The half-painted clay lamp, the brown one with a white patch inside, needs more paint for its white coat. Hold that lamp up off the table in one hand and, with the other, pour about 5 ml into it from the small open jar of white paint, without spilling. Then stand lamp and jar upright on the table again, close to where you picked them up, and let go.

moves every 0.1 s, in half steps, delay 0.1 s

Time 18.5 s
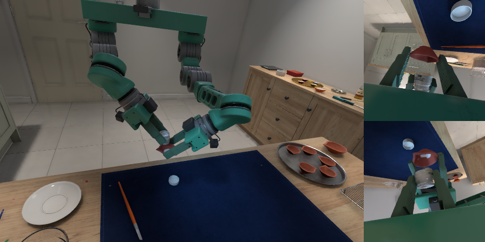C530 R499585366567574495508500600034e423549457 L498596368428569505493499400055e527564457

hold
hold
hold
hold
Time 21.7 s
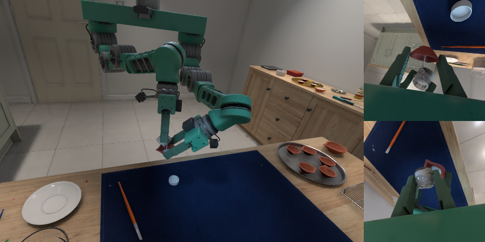C530 R496588364502592461492539592034e441548464 L497596368428569505493499400055e527564457

R500498500498500505500
L500500500
hold
hold
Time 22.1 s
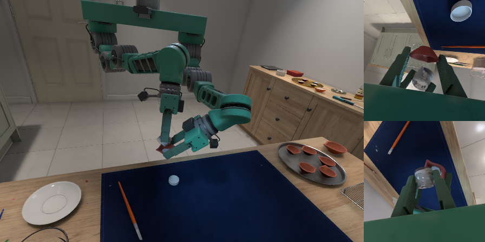C530 R496588364499591459491540591034e442548465 L497596368428569505493499400055e527564457

hold
hold
hold
hold
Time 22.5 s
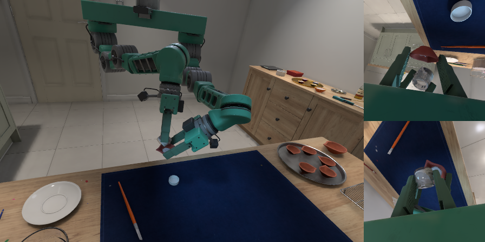C530 R496588364499591459491540591034e442548465 L498596368428569505493499400055e527564457

hold
hold
hold
hold
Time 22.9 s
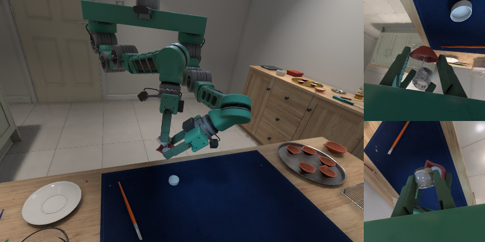C530 R496588364499591459491540591034e442548465 L497596368428569505493499400055e527564457

hold
hold
hold
hold
